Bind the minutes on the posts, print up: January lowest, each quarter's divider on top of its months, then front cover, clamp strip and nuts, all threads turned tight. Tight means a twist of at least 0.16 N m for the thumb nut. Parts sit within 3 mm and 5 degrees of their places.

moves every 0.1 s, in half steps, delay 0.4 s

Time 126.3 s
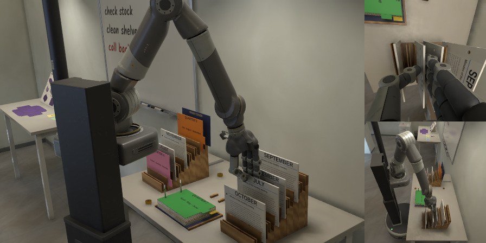C517 R550660612523596515581472552006t500477676i530505688m500507688r470507688e488506601

hold
Rt500509499
Rt500512497
Rt500512497
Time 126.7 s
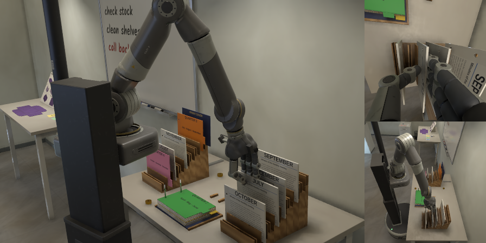C517 R549662611523596516579472555007t500477676i530508689m500508689r470508688e490507598

Rt500512496
Rt500513496
hold
Ri500496499m500496499r500497499
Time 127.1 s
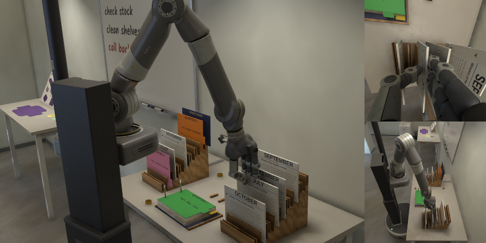C517 R549662611523596516579472555004t500481676i530508688m500508689r470508688e490507598

hold
hold
hold
R502478500
R502452502
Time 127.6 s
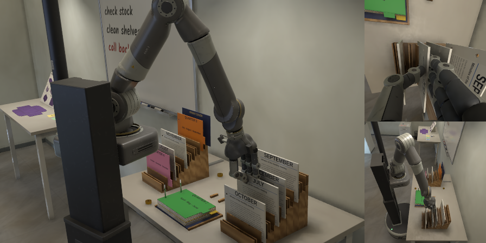C517 R549663611523596516579472554000t500489675i530510689m500511689r470510689e490507598

R500424502
R498408504
R491406511495500505500
R481416524492500513500
R468438544487500521500
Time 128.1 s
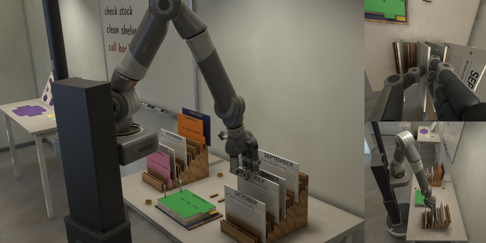C517 R549659611523596516579472554000t500489675i530510689m500511689r470510689e486504601

R457460555483500526500
R454472559478500528500
R454476559478500530500
R453480559478500530500
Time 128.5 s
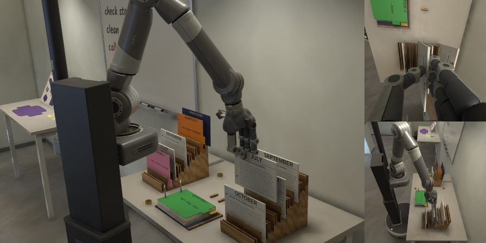C517 R547638614519597513580477555000t500489675i530510689m500511689r470510689e470496612

R453484559478500530500
R453490559480500530500
R454496559480500532500
R457506555478500532500
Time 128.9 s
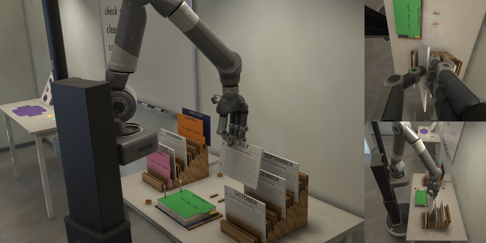C517 R538631625502600501582498557000t500489675i530510689m500511689r470511689e465494619

R459514553478500532500
R460520549480500532500
R462528546480500530500
R463538540480500530500
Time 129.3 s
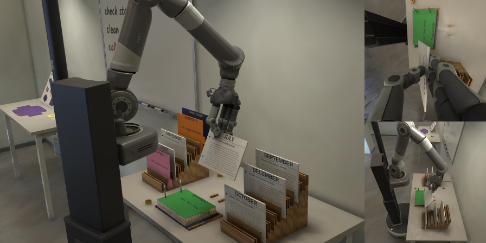C517 R526628638477596484579528554000t500489675i530510689m500511689r470511689e471497626

R465546538480500530500
R470552535480500530500
R472558531480500530500e576584554
R473566527480500528500e572594551
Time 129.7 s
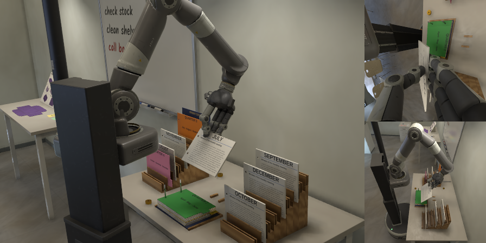C517 R516632649456584470570554548000t500489675i530510689m500511689r470511689e485505636

R475572523480500528500
R475576523480500528500
R475580523481500526500
R475582521483500526500
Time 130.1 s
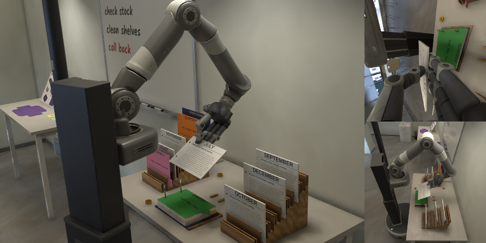C517 R509643657438566458555575538000t500489675i530509689m500511689r470512689e501521649

R477584519483502526500
R480582516485502522500
R484576512488500517500
R489556507493500509500
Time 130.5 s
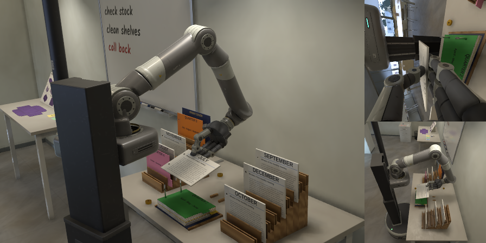C517 R503659662427545449537590525000t500489675i530509689m500511689r470512689e514546661

R494536503
R498516502500500500500
R500504500
hold
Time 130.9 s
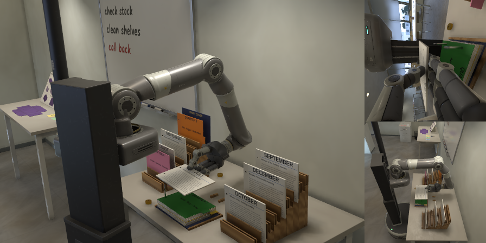C517 R499677666420525445520597514000t500489675i530509689m500511689r470512689e519574669

hold
hold
R500506502496500500500
R500514502494498497500
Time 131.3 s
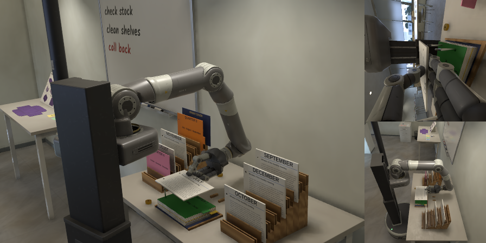C517 R498682666420523445519597513000t500489675i530509689m500511689r470512689e519580670

R500518502494498497500
R500518502494500497500
R500516500
R500514500
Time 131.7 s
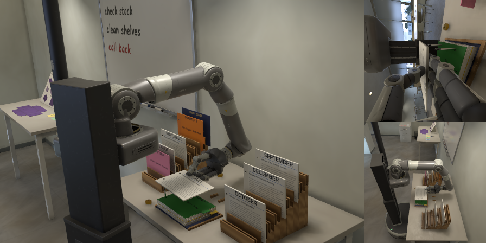C517 R498682666420522445519597512000t500489675i530509689m500511689r470512689e519581670

R502510502
R503506504
R504506502
R500506498
